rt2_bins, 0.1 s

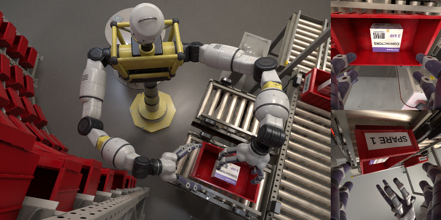R 827 224 1207, 2 89 -45, -96 14 25, 202, tips 30 -117 235, 29 117 235, -29 117 235, -29 -117 235. L 874 442 1254, 32 -16 -93, 46 89 0, 170, tips 30 98 235, 29 -97 235, -29 -97 234, -29 97 234. Camera 913 9 2365, -36 6 -93, 10 99 3

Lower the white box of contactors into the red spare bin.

0 126 128 141 128 128 128 1 128 128 128 128 128 128 128 128 128 128 128 128 128 128 128 128 128 128 40 128 128 128 128 128 128 128 128 128 128 128 128
